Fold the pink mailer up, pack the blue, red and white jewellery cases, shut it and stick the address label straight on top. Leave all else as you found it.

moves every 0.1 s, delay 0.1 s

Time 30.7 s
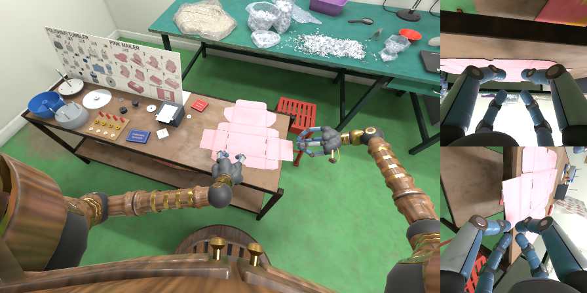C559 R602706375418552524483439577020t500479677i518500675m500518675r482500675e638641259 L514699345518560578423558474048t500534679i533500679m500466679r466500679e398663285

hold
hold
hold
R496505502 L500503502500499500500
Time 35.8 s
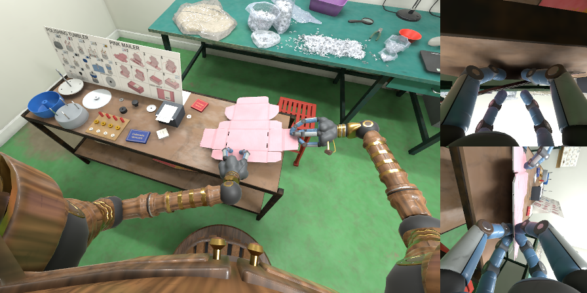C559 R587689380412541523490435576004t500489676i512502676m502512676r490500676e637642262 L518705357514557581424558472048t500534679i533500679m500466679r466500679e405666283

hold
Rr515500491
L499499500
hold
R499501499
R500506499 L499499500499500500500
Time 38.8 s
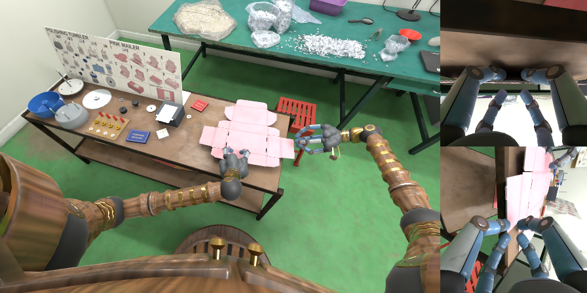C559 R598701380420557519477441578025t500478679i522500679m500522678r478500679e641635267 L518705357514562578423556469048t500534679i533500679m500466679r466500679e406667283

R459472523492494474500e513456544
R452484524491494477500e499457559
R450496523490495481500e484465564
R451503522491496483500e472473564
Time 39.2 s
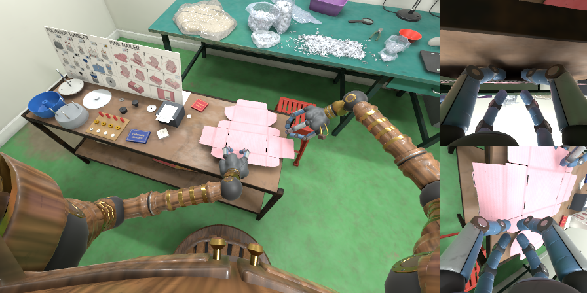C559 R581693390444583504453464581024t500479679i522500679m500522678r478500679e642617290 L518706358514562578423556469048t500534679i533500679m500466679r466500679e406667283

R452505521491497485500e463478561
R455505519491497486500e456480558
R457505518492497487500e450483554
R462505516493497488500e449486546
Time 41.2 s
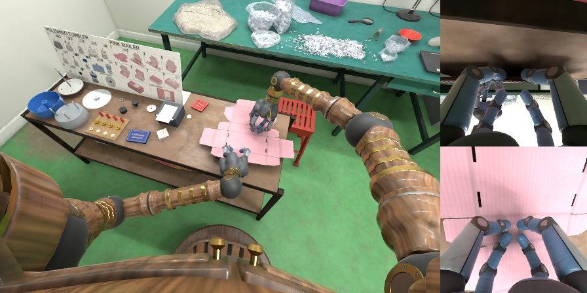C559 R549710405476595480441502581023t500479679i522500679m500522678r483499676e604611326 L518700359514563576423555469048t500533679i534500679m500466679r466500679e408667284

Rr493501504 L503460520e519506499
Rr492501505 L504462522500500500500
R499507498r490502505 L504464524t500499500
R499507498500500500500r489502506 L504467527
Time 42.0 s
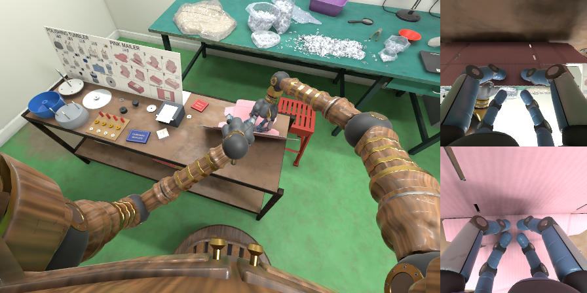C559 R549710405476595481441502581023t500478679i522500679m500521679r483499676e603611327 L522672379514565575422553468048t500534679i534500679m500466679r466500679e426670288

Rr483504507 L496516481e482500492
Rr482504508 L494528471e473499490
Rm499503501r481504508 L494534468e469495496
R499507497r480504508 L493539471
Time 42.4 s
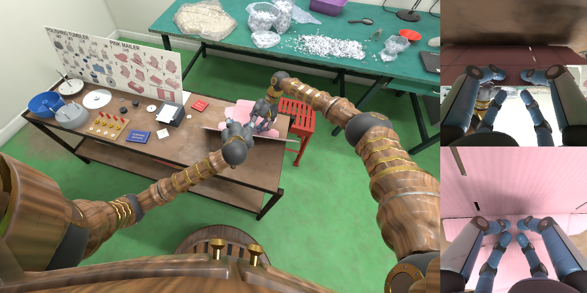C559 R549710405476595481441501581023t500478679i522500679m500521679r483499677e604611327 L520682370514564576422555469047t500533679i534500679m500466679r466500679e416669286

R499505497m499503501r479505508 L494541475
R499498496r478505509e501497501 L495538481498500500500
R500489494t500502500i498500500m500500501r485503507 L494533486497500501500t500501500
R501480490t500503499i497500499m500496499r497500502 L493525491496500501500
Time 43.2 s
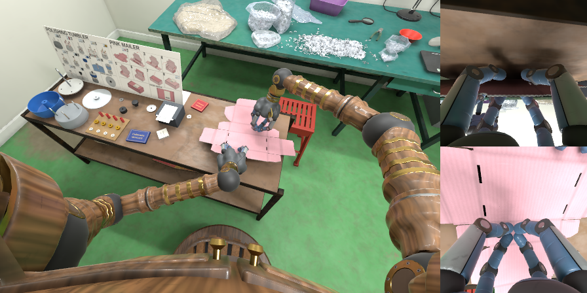C559 R548701391480596483442502581003t500488675i511500674m500511674r488500674e619607319 L516704360514568572422552466048t500534679i534500679m500466679r466500679e405665285

R496513470500501497500t500501500i498500499m500498499r503500499e510508489
R497519482500501498500t500499501i502500502m500503502r499500502 L500500500
R499522491501500499500t500504498i494500497m500494497r506500497
R500519496t500497502i505500503m500505503r495500503
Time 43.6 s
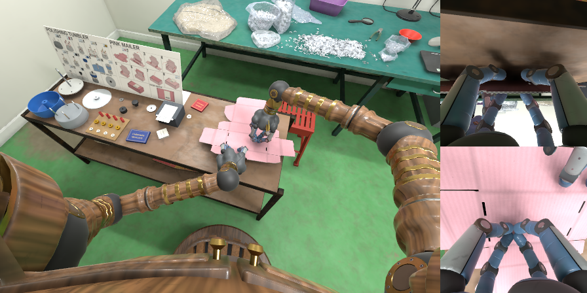C559 R547708383483597484443503582008t500486677i514500676m500514676r486500677e622611315 L516704360514568572422552466048t500534679i534500679m500466679r466500679e405665285

R500515497501500500500t500500501i499500499m500499499r502500499 Lt500499500
R500513497t500505498i490500494m500490494r510500495
Rt500511494i479500487m500481488r518500489 Lt500497499
Rt500509494i482500489 Lt500496499
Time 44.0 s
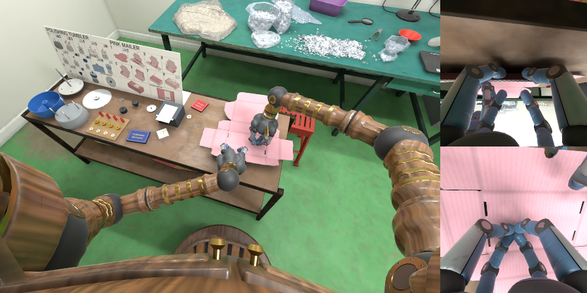C559 R547711382484598485443503582002t500490675i512500675m501512675r490501674e622613315 L516704360514568572422552466051t500537680i536502680m500466679r466500679e405666286

R499508499t500508496i485500491m499485491r514499491 Lt500495498i496497498
Rt500507496m499486492r513499492 Lt500494498
Ri486500491 Li495496498
Rt500506496m499487492 Lt500494498
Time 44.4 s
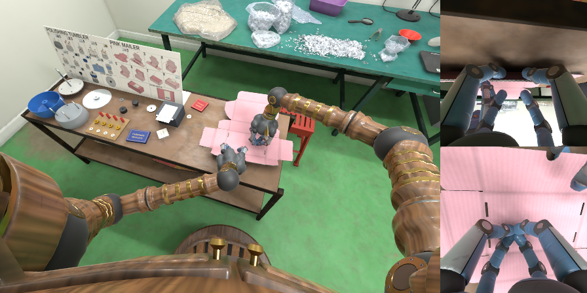C559 R547711382484598485443503582000t500491674i511500675m501510674r490501674e622613315 L516704360514568572422552466050t500536680i536502679m500466679r466500679e405666286

Rt500506497i487500492m499488493r512499493 Li495496498
Lt500494497
Rt500507496i486500491m499487492r513499492
Li495497498
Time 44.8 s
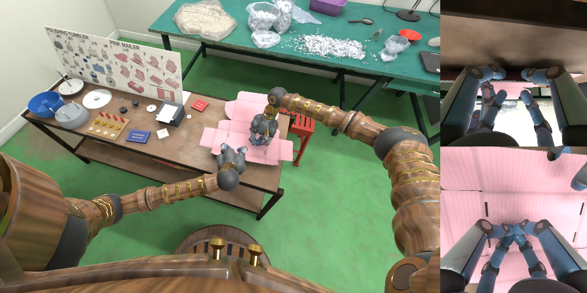C559 R547711382484598485443503582001t500490674i511500675m501510674r490501674e622613315 L516704360514568572422552466048t500534679i535500679m500466679r466500679e405666286

Li495497498
Rt500506497i487500492r512499493 L500496502499500500500t500497499i496499498m500503499r503500499
L502490508498501500500t500494497i491500496m500509496r509500496
R500507501497500501500r513499492 L504486515t500489495i483500492m500517492r517500492
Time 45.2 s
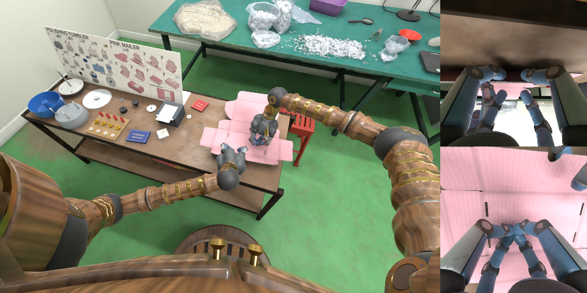C559 R547711383484598486443503582000t500490674i511500675m501510674r490501674e622613315 L516703362514569571421551466044t500533678i533501678m500470678r469500678e406666286

R501507505491499502500 L505485519501501500500t500482491i474498487m500524488r524500488
R501506507488499502500m499488493r512499493 L504489520503501500500t500483492i476496488m500521489r520500489
R501505504489499502500 L502494518504500499500t500493496i485496492m500509495r509500495e505501500
R501506501492499501500i488501493r511499494 L502498514504500499500t500514508i513496507m499480511r480499511
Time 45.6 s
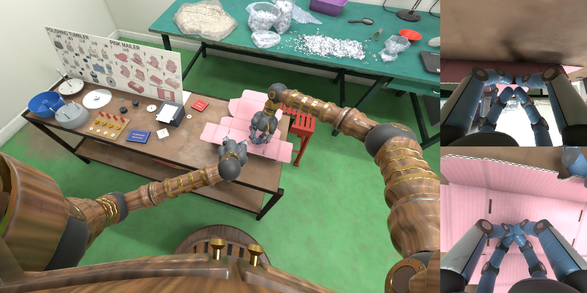C559 R547711385481594473442511581001t500490675i512499675m501510674r491501674e613613320 L518699369514568572421552467006t500516670i517505671m501490668r489501668e410666287

R501506499495499501500t500506497m498489494 L502499512502500499500i518495509r480499511
R500505498497499500500i489501493m499490494r510499495 L503501509i520495510
Rt500505497i489501494m498490495r509499495 L503503504i520494509
R500505497499500500500t500493504i505501504m498507505r492499505 Li522493509
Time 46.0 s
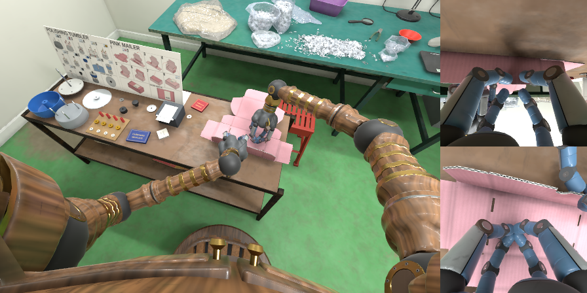C559 R548711386480592467441516579001t500490675i512499675m502510674r491501674e610613322 L518698374515566574421553468041t500531679i521503674m500470679r470500679e411667287

Rt500494504 Li524493509
R500505497t500495503 L503503498499500500500i526493510
R500500500500500500500m498508505r491500506 L501500499500500500500i528493510
Rt500497501m498509505r490500506 L500499500i523495507
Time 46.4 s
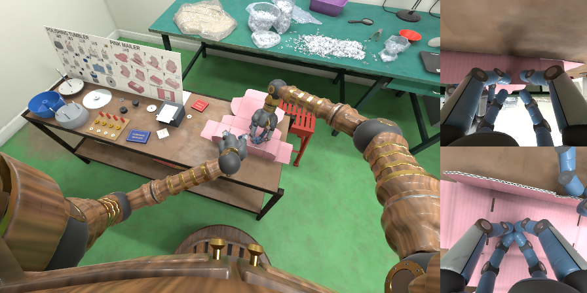C559 R548711386480592467441516579006t500485678i517500679m502511675r490500675e610613322 L518698374515567573421553468042t500531679i535499681m500470679r469500679e411667287

Rm497509505r489500506 Li509496502
Rm497509505r489500506 Li502496500
Rm497510505r488500506 Li496497499
Rt500501500m497511505r487500507 Li493497498
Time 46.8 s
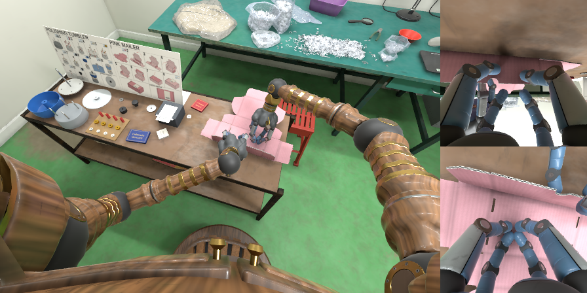C559 R548710386480592467441515579011t500483679i517500679m501513677r488500676e610613322 L518698374515566574421553468042t500531679i548499684m500470679r469500679e411667287

R500503498r486499507 Li489497497
Rm498511506r485499507 Li487496497
R500505497m498511505r485498507 L501501501499500500500t500498500i485498496m500502500r502500500
R500507495m498511505r484497507 L504507508494500501500t500497499i485500494m500505498r505500498
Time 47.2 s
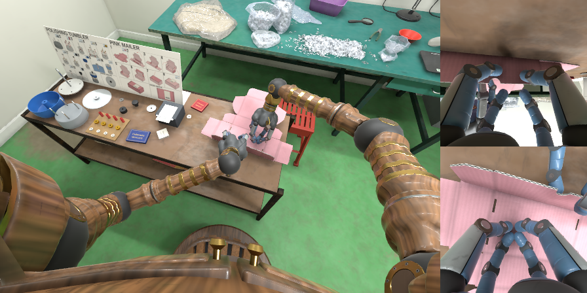C559 R548710386479592467441515579012t500484679i517500679m499515678r487502677e610613322 L518698374515567573421552468041t500531679i540500682m500470679r469500679e411667287

R500510493m499512505r483497507 L505511514489499502500t500490496i477500490m500515493r516500493
R500511494498500499500 L503511513489499502500t500481490i467500482m500528484r528500484
Rr482495508 L502508508491500501500t500474484i459498474m500537475r538501474
R500510494m499512506r481495508 L499506505491499502500t500480487i463494476m501531478r535503475
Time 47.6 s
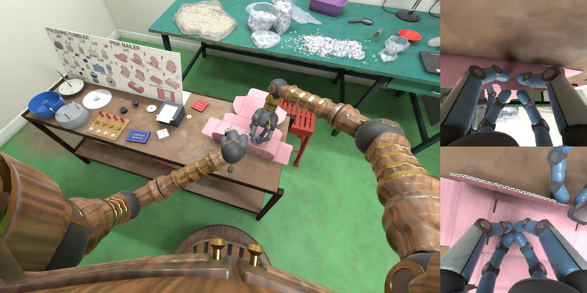C559 R548710386480592467441515579012t500484679i517500679m499516678r487502677e610613323 L520702378513577563420545461010t500516672i521508672m499486671r483496673e419668290

Rr481494508 L500504504491499502500t500486491i475491484m501524482r527504480
Rr480494509 L502504503491500501500t500485491i476491485m499523484r525503482
Rm501512507 L502505503491500501500m499523483r524502482
Rr479493509 L502505503491500502500i475491484
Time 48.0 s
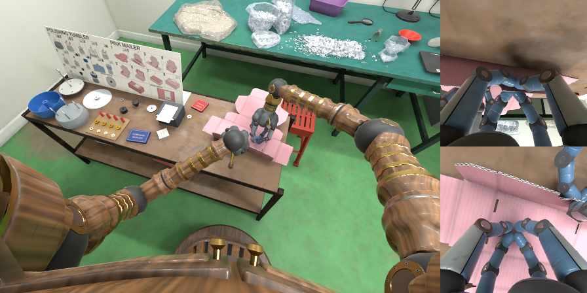C559 R548710386480592468441515580013t500484679i517500679m498516678r486502677e611613323 L519703379510587549419535453002t500513671i513509669m502491669r490498670e424667296

L502506503490501502500t500485490r525502481
Rm502513507r479492509 L503506503488501502500
Rm503514507r478492509 L503506502488500502500r524502482
L504506501491500502500
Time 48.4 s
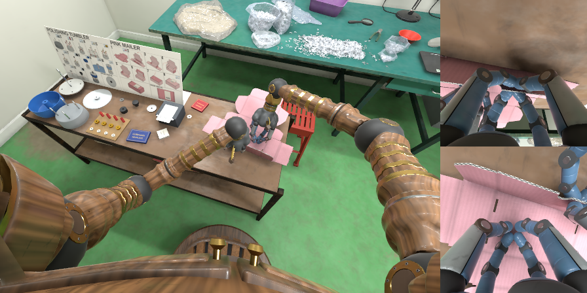C559 R548710387480593468441515580012t500484679i517500679m498515678r485501678e611613323 L520703379507593535418525449002t500513671i512508669m503492669r491498670e428662305

Rr477492509 L504506500493501501500m497522484
Rm503516506
Rr476492510
Rm504516507r476491510 L503506499t500485490i476492483
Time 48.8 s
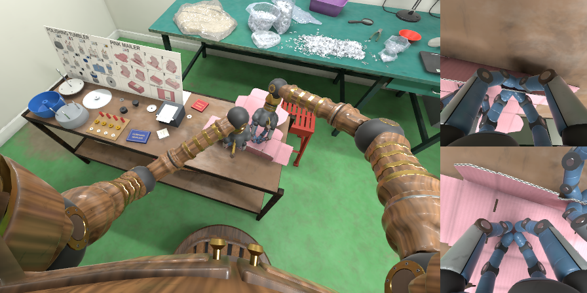C559 R548710386480592468441515579013t500484679i517500679m500516679r486501677e611613322 L520703379505596527417519447001t500513671i512508669m503492668r491499670e429661309

Rm502516507r475491510 L503506499500500500500
Rr474491510
Rr474490510
Rr473490510
Rr472490510
hold
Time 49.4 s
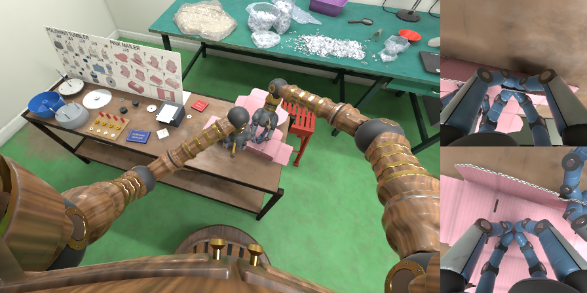C559 R548710386480592468441515579013t500484679i517500679m500516679r486500678e611613322 L520703379505596527418519447001t500513671i512508669m503492668r491499670e429661309

R499511494498499500500r471491510 B500501499
Rm502516506 L503506498 B501502498
R498511493 L503506497500500499500 B501503497
R498511493498499500500r470492510 L502506497m497522483 B502505495
R498511493498498500500m500515506r470492510 L502506497500499500500 B502506493
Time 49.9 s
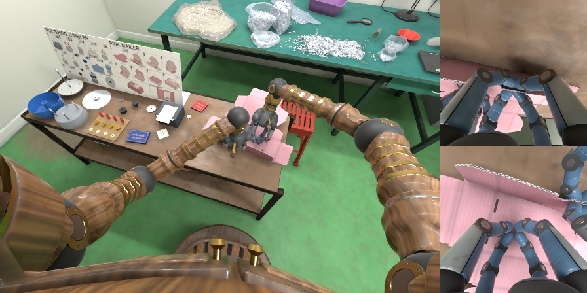C559 R548710386480592467441515579015t500484679i517500679m502518679r485500678e610613322 L519703379505596527418519446001t500513671i512508669m503492668r491499670e429661309

R497511493r469492510 L502506497 B503507492
R498511493498498499500m499513506 L502506496500499499500 B503508492
R498512493 L502506495500498499500 B503510490
R498512493499498500500m499513506r469492511 L502506495 B504511489
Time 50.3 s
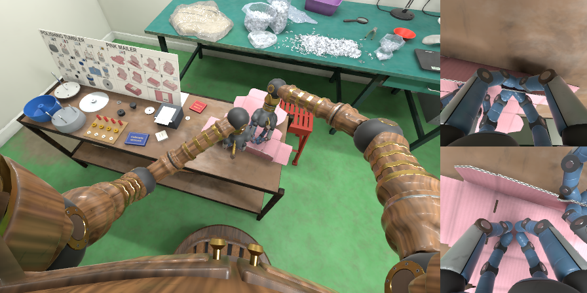C559 R547710385481592467438515577015t500484679i517500679m502518679r484499678e610613323 L519703377504596527420519444001t500513671i512508669m503492668r491499670e429662307

R498512493499497500500 L502506495500499500500 B504511488
R497512493498497499500m498512505r469492511 L502506495500498500500 B504512487
R497512493498497499500r468493511 L502506494500497500500 B505513486
R498512492498497499500 L502506494500498499500 B505514485
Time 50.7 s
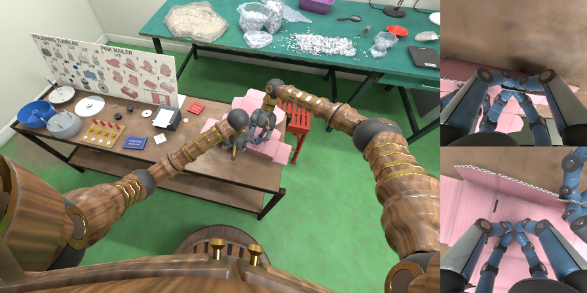C559 R546710385482592466436515575015t500484679i517500679m501518679r484499678e609613323 L518703376503596527421519441001t500513671i512508669m503492668r491499670e429663306

R498512492498497500500m497512505 L502506494500498499500t500484490r524501482 B505514485
R498512492498497500500m497511505r467493511 L502506493500497500500 B506514484
R498512492498496499500 L502506493500497500500 B506515483
R498512493498496499500 L503506494500498499500i475492483 B506516483
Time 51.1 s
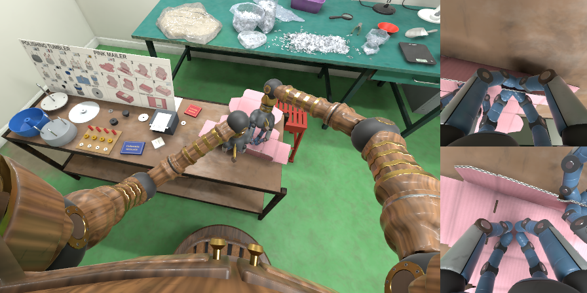C559 R544710384483592465432515572015t500484679i517500679m501519680r484500678e608613324 L517703374501596527424519437001t500513671i512508669m503492668r491499670e430664304

R498512492499497499500m496510504 L503506493501498499500 B506516483
R499512492499497499500m496510504r466493511 L502507493501497500500m497523483r524501481 B505515483
R499512493498497499500m496509504 L503507493500497500500 B505515484
R500512492498497499500 L504507493500497499500 B506515484
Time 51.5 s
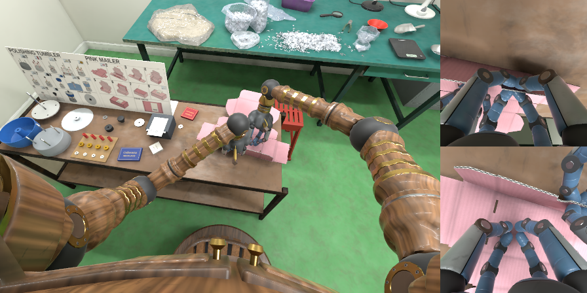C559 R543710383485592465429514569016t500484679i517500679m501519680r484500678e607613324 L516703371500596528427519434001t500513671i512508670m503492669r491499670e431665301

R500512492498497499500m495508504 L504507494500498499500 B506515484
R500512493498497499500r465493512 L504507494500498500500 B505515484
R500512493499497499500m495507504e493501503 L504507494500498500500 B505514485
R500512493499497499500e494501502 L504507494500498499500t500483489 B505513485
